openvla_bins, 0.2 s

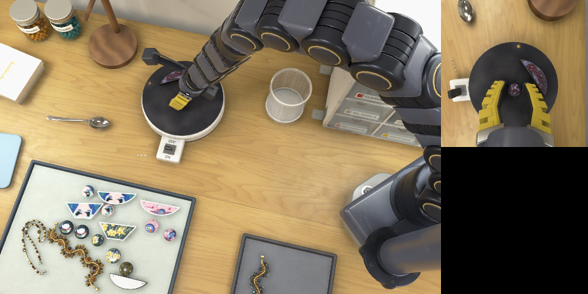R -79 -111 885, -37 14 92, 40 -87 29, 30. Camera 865, 0 -31 -95

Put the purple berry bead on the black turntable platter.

128 127 122 128 128 128 81
